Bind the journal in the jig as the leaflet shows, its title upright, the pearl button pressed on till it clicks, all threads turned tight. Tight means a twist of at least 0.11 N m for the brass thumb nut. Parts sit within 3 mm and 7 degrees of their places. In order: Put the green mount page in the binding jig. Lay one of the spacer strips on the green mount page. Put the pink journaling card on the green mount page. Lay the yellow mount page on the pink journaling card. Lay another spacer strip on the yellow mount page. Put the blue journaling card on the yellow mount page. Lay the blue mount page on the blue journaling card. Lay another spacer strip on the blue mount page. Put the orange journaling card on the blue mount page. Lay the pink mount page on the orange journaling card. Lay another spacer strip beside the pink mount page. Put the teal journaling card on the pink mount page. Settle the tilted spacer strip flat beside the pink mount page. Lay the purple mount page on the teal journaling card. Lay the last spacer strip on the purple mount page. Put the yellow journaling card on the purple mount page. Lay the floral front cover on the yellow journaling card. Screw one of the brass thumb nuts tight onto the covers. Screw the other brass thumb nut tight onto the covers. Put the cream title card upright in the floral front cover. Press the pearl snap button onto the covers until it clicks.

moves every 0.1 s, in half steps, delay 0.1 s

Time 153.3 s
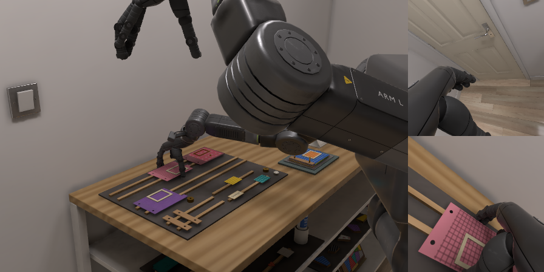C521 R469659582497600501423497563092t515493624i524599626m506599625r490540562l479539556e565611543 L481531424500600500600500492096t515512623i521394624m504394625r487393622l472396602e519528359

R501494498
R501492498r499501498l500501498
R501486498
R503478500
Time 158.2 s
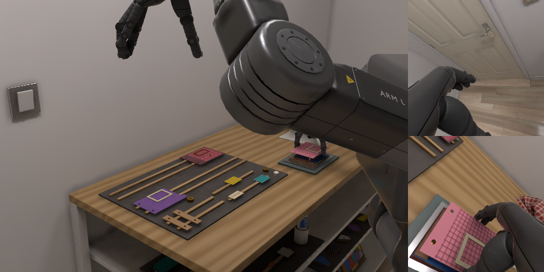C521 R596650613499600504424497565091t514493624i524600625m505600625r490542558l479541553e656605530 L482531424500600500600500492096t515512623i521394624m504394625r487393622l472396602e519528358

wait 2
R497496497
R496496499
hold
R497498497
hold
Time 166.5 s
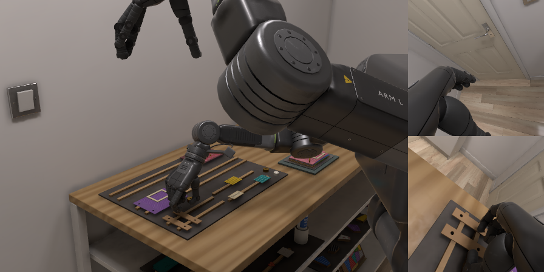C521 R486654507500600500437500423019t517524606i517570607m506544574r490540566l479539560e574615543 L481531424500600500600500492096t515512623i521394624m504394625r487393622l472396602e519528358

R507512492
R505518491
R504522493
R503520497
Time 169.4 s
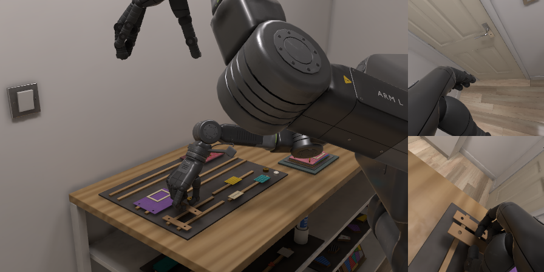C521 R487653506500600500436500423008t518530607i518561609m506545565r490542558l478541552e574615544 L481531424500600500600500492096t515512623i521394624m504394625r487393622l472396602e519528358

R504498498
hold
hold
hold
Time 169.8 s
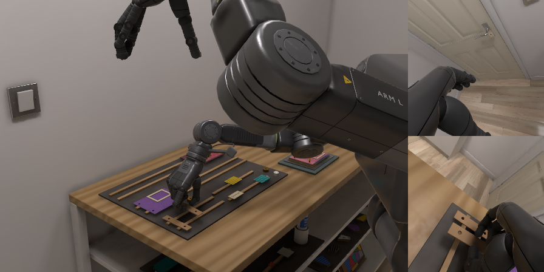C521 R487653506500600500436500423008t518530607i518561609m506545565r490542558l478541552e574615544 L481531424500600500600500492096t515512623i521394624m504394625r487393622l472396602e519528358

R512490508
R525482520
R547470541498500499500
R563464558
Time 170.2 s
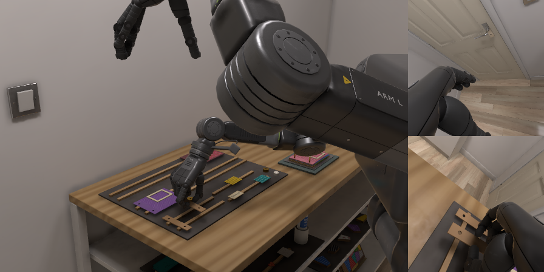C521 R492650510500600500436500423008t518530607i518561609m506545565r490542558l478541552e579613548 L481531424500600500600500492096t515512623i521394624m504394625r487393622l472396602e519528358

R575466569498498499500
R578476571497498497500
R581486574e582460540
R581494574498500496500e583460533
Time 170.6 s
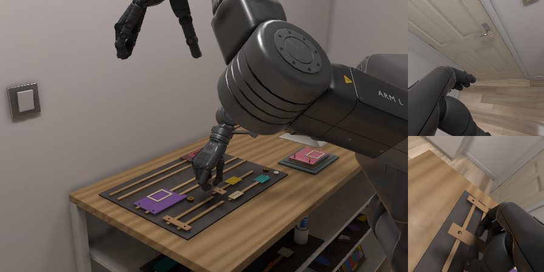C521 R510645527501600498437499422008t518530607i518561609m506545565r490542558l478541552e596605558 L482531424500600500600500492096t515512623i521394624m504394625r487393622l472396602e519528358

R581498574e583458527
R582498577500498497500e579460519
R583498575498498496500
R583500575
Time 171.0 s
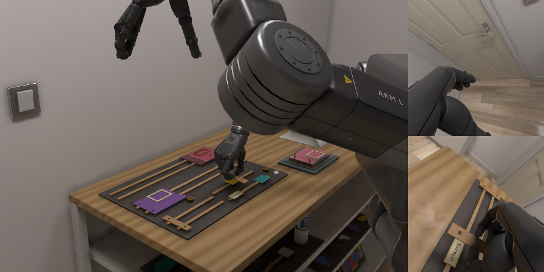C521 R525645541503600497438499422008t518530607i518561609m506545565r490542558l478541552e613597562 L482531424500600500600500492096t515512623i521394624m504394625r487393622l472396602e519528358

R582500577
R582500577498500496500
R583500575
R583500575498498496500
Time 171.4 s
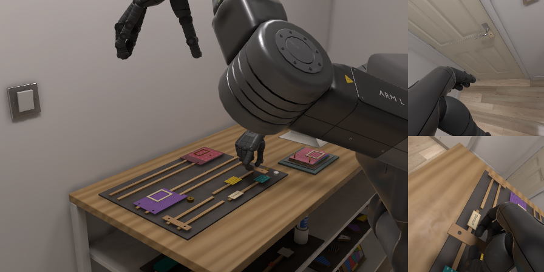C521 R542645558504600496438499422008t518530607i518561609m506545565r490542558l478541552e626596560 L482531424500600500600500492096t515512623i521394624m504394625r487393622l472396602e519528358

R581500574
R580500575498500496500
R582502577500500494500
R583502575
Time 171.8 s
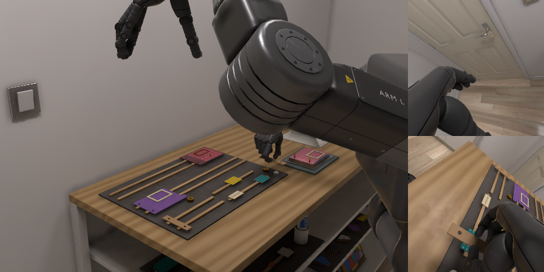C521 R558645574505600495438499421008t518530607i518561609m506545565r490542558l478541552e632595557 L482531424500600500600500492096t515512623i521394624m504394625r487393622l472396602e519528358

R583506575498498496500
R583512575
R578518571498500496500i501494497r500501500
R572522566498500496500
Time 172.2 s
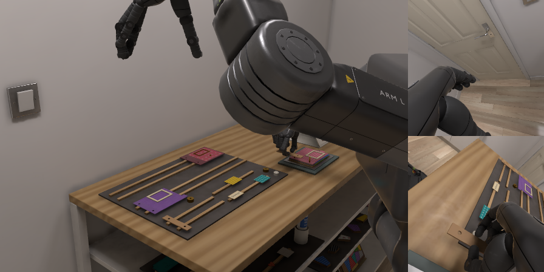C521 R575647590506600494439499421008t518530607i518561609m506545565r490542558l478541552e634593558 L482531424500600500600500492096t515512623i521394624m504394625r487393622l472396602e519528358

R556518552
R536512532
R518508513
R506502502
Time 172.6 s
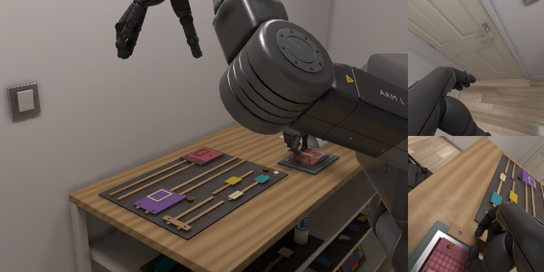C521 R584650598507600493439499421008t518530607i518561609m506545565r490542558l478541552e632591559 L482531424500600500600500492096t515512623i521394624m504394625r487393622l472396602e519528358

hold
hold
R500498497501500498500
R500500500
R506502508500502497500
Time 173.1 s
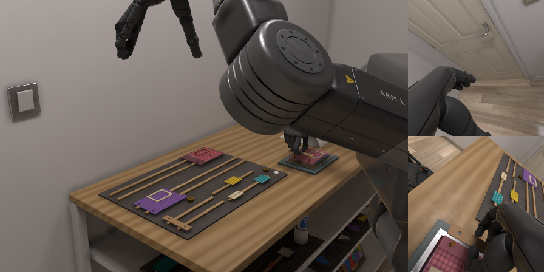C521 R584650598508599494439500421008t518530607i518561609m506545565r490542558l478541552e632591559 L482531424500600500600500492096t515512623i521394624m504394625r487393622l472396602e519528358

R511506518
R509506514501502498500
R502504504
hold
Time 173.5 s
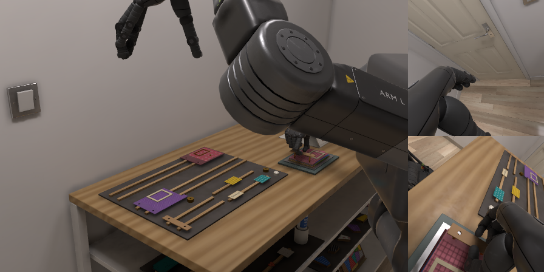C521 R586652601509599494438501422008t518530607i518561609m506545565r490542558l478541552e630591560 L482531424500600500600500492096t515512623i521394624m504394625r487393622l472396602e519528358

hold
hold
hold
Rt498501499
hold
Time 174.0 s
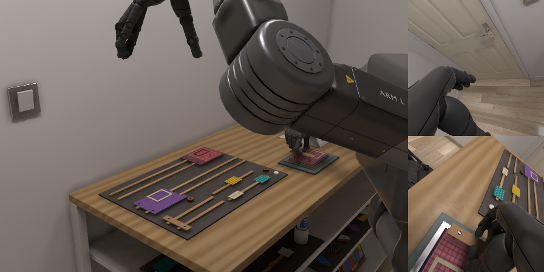C521 R586652601509599494438501422008t518530607i518561609m506545565r490542558l478541552e630591560 L482531424500600500600500492096t515512623i521394624m504394625r487393622l472396602e519528358

hold
R498498496499502502500
R498500496500504503500e504498501
R500504497
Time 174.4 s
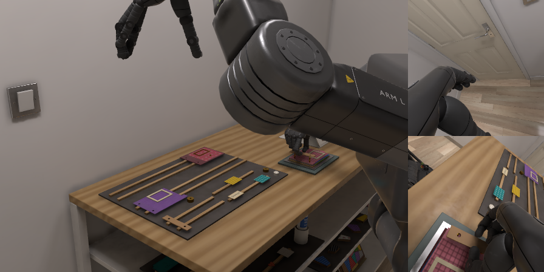C521 R585652601508599493437500422008t516529607i518560608m506545565r490542558l478541552e631591560 L482531424500600500600500492096t515512623i521394624m504394625r487393622l472396602e519528358

R500508497
R500512497
R500518497
R501522498t501503498
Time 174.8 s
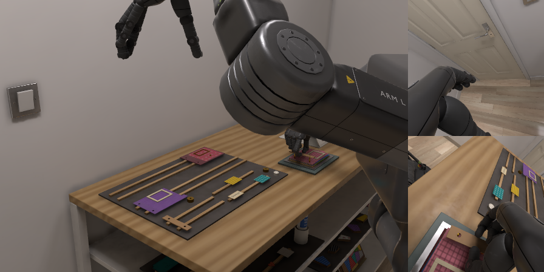C521 R585654600508600494436500423007t516530607i519557606m506545565r490542558l478541552e630591560 L482531424500600500600500492096t515512623i521394624m504394625r487393622l472396602e519528358

R500520497t501502499i500499500
R498508499t501499501i500504501m500499503r500500502l500499502
Rt500495501i499508501m500499505l500499504
Rt500494501i499508501m500499505
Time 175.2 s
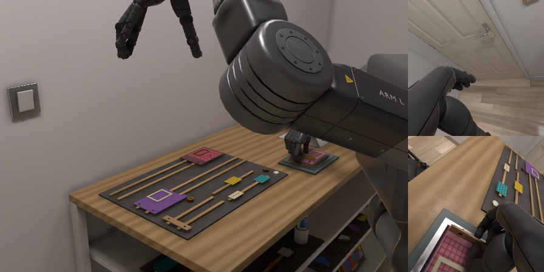C521 R585657601508600494436500423006t517531606i519558607m506544566r490542559l478541553e630592560 L482531424500600500600500492096t515512623i521394624m504394625r487393622l472396602e519528358

Rt500495501i499508501m500500505r500500502l501499504
Rt500498500m500500504r500497504
Rm500500503l501499503
Rm500500502r500498503
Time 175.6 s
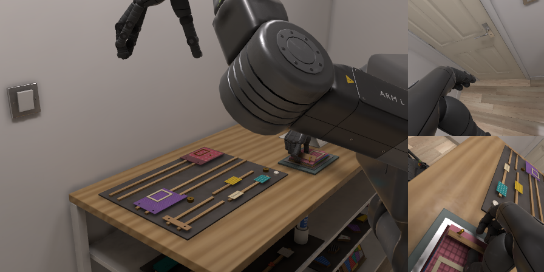C521 R585657601508600494436500423015t517525607i518567608m506544572r490540563l479539558e630592560 L482531424500600500600500492096t515512623i521394624m504394625r487393622l472396602e519528358

R500496497t500501500r500500502
R500482497
R500468497r500501501
R498462499
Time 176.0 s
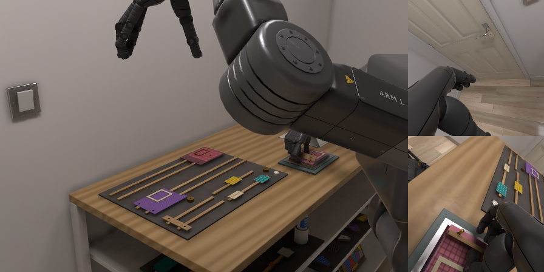C521 R585655601508600494436500423015t517526607i518567608m506544574r490540565l479539559e631591560 L482531424500600500600500492096t515512623i521394624m504394625r487393622l472396602e519528358

R498464499r500500501
R500476497
hold
hold
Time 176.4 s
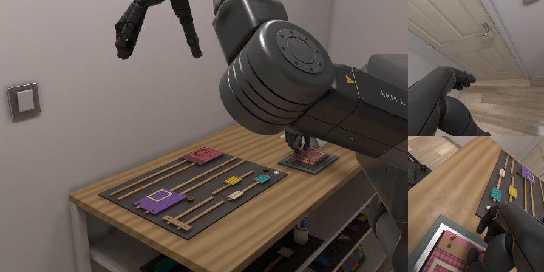C521 R585649600508600494437500423015t517526607i518567608m506544574r490540566l479539559e632590560 L482531424500600500600500492096t515512623i521394624m504394625r487393622l472396602e519528358

R498498499
Rt500497500i499503500
R494496495500506500500t500493500i499507500
R489494488500514500500
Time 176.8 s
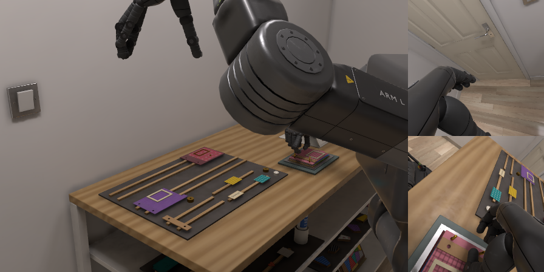C521 R585649600508600494435500424019t517523607i517571608m506544574r490540566l479539559e632590560 L482531424500600500600500492096t515512623i521394624m504394625r487393622l472396602e519528358

R480490480502524501500
R471486475503534503500
R468484472503538503500
R468484470502540501500e535516469
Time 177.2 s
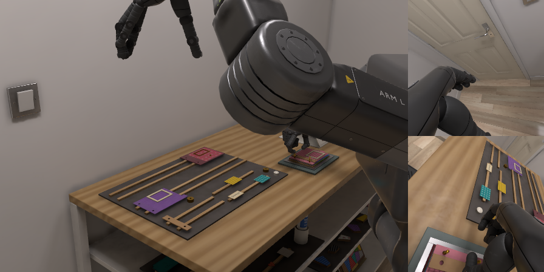C521 R580647596505600494420500440025t517519607i517574608m506544574r490540566l479539559e638594555 L482531424500600500600500492096t515512623i521394624m504394625r487393622l472396602e519528358

R470486471502540501500e533514471
R468488472503540503500
R467492471503540503500
R465494470502540501500
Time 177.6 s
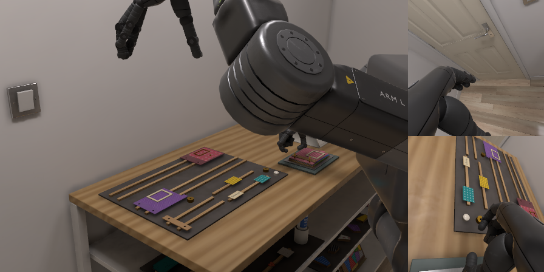C521 R573645590502600494406500465025t517519607i517574608m506544574r490540566l479539559e645598548 L482531424500600500600500492096t515512623i521394624m504394625r487393622l472396602e519528358

R465496470502540501500
R465498470502540501500
R465498470504540501500
R467498471504540501500
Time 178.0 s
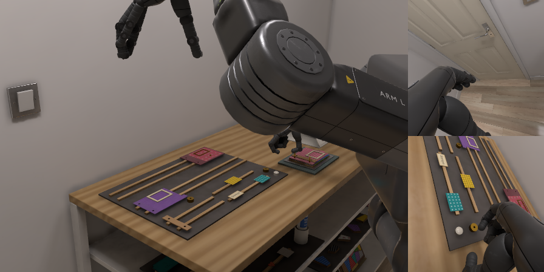C521 R566645584501600495400500494025t517519607i517574608m506544574r490540566l479539559e649601542 L482531424500600500600500492096t515512623i521394624m504394625r487393622l472396602e519528358

R467498471503540500500
R467500471502540501500
R471502475502534501500
R477506480503526500500
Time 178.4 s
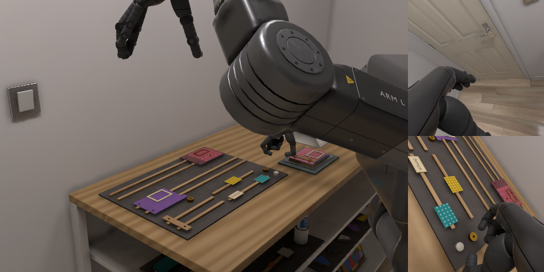C521 R560646579499600497402500521025t517519607i517574608m506544574r490540566l479539559e650605538 L482531424500600500600500492096t515512623i521394624m504394625r487393622l472396602e519528358

R482508484501520498500
R483512483500522500500
R477516477501528498500
R470520474504534498500
